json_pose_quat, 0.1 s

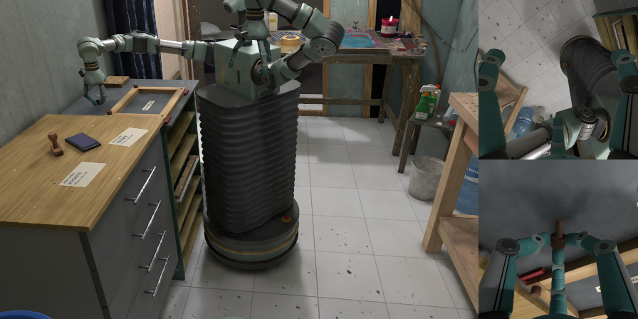R 609 -321 959, 0 0 -100, -97 23 0, 14, tips 0 -19 146, 15 10 146, -7 4 142. L 274 359 1210, 0 0 -100, 68 -74 0, 142, tips 0 82 147, 71 -41 147, -71 -41 147. Base. Camera 1113 1346 1599, -53 -68 -51, -78 62 -2
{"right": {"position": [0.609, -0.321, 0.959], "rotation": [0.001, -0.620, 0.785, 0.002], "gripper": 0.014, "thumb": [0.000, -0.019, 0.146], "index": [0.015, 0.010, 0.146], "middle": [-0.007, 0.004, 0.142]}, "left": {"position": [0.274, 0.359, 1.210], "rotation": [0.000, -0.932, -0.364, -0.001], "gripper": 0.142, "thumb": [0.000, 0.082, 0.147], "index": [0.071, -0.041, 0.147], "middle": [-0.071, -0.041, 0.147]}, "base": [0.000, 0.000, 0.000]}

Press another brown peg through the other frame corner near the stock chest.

{"right": {"position": [0.601, -0.335, 0.959], "rotation": [0.000, -0.764, 0.646, 0.002], "gripper": 0.001, "thumb": [0.000, -0.013, 0.143], "index": [0.009, 0.002, 0.143]}}
